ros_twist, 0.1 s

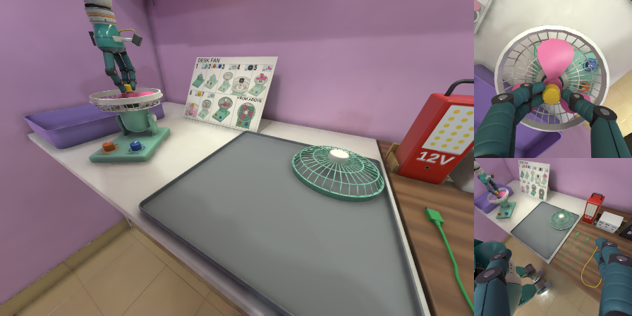R 308 -188 426, 39 63 -67, 79 -60 -11, 126, tips 0 -75 146, 12 74 147, -12 74 147. L 295 694 187, 0 1 -100, -60 -80 -1, 25, tips 0 21 145, 12 -19 146, -12 -21 146. Base. Head 46 32. Camera 170 64 258, 59 61 -53, 72 -70 0

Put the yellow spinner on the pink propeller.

right_twist: {linear: {x: 0.000, y: 0.000, z: 0.000}, angular: {x: 0.00, y: 0.00, z: 0.00}}
right_gripper: {position: 0.126}
right_thumb: {thumb_x: 0.000, thumb_y: 0.000, thumb_z: 0.000}
right_index: {index_x: 0.000, index_y: 0.000, index_z: 0.000}
right_middle: {middle_x: 0.000, middle_y: 0.000, middle_z: 0.000}
left_twist: {linear: {x: 0.014, y: 0.002, z: 0.006}, angular: {x: -0.05, y: -0.05, z: 2.14}}
left_gripper: {position: 0.034}
left_thumb: {thumb_x: 0.000, thumb_y: -0.009, thumb_z: 0.000}
left_index: {index_x: 0.000, index_y: 0.000, index_z: 0.000}
left_middle: {middle_x: 0.000, middle_y: 0.021, middle_z: 0.000}
cmd_vel: {linear: {x: 0.000, y: 0.000}, angular: {z: 0.00}}
head: {pan: 0.00, tilt: 0.00}
